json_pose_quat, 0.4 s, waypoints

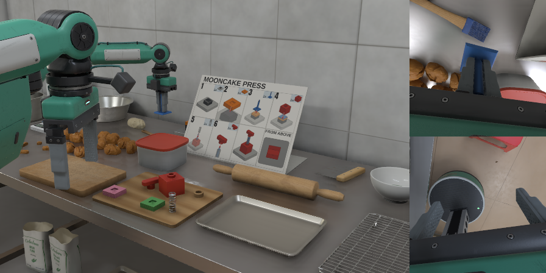R 459 -301 302, 0 0 -100, 0 -100 0, 110. L 367 721 142, 1 -1 -100, 88 -48 1, 11. Base. Camera 755 -973 575, -13 95 -30, 99 13 0
{"right": {"position": [0.459, -0.301, 0.302], "rotation": [0.000, -1.000, 0.000, 0.001], "gripper": 0.110}, "left": {"position": [0.367, 0.721, 0.142], "rotation": [0.007, 0.860, 0.510, 0.002], "gripper": 0.011}, "base": [0.000, 0.000, 0.000]}

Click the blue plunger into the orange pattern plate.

{"right": {"position": [0.460, -0.300, 0.302]}, "left": {"position": [0.417, 0.808, 0.126], "rotation": [0.001, 0.862, 0.506, -0.001], "gripper": 0.000}}
